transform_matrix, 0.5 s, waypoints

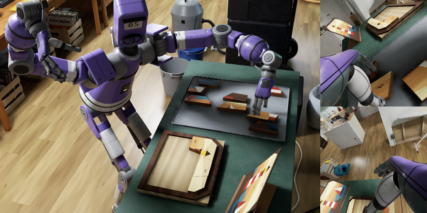R 326 -423 503, 62 53 -57, 40 -85 -35, 96, tips 15 -12 123, 21 106 124, 4 106 125, -13 107 122. L 607 305 63, 1 -2 -100, -38 92 -2, 66, tips 15 -6 125, 24 -87 125, 6 -88 125, -10 -40 66. Base. Camera 1373 -984 1151, -60 54 -59, 69 72 -4
right matrix: 0.672 0.400 0.623 0.326 0.012 -0.847 0.531 -0.423 0.741 -0.350 -0.574 0.503; gripper: 0.096; thumb: 0.015 -0.012 0.123; index: 0.021 0.106 0.124; middle: 0.004 0.106 0.125; ring: -0.013 0.107 0.122
left matrix: -0.923 -0.385 0.009 0.607 -0.385 0.923 -0.022 0.305 0.001 -0.024 -1.000 0.063; gripper: 0.066; thumb: 0.015 -0.006 0.125; index: 0.024 -0.087 0.125; middle: 0.006 -0.088 0.125; ring: -0.010 -0.040 0.066
base: 0.000 0.000 0.000

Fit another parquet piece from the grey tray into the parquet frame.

right matrix: 0.671 0.401 0.623 0.326 0.012 -0.847 0.532 -0.423 0.741 -0.350 -0.573 0.503
left matrix: -0.924 -0.383 0.012 0.623 -0.383 0.924 -0.014 0.313 -0.006 -0.017 -1.000 0.058; gripper: 0.056; thumb: 0.016 -0.015 0.125; index: 0.023 -0.082 0.125; middle: 0.006 -0.084 0.124; ring: -0.010 -0.040 0.065
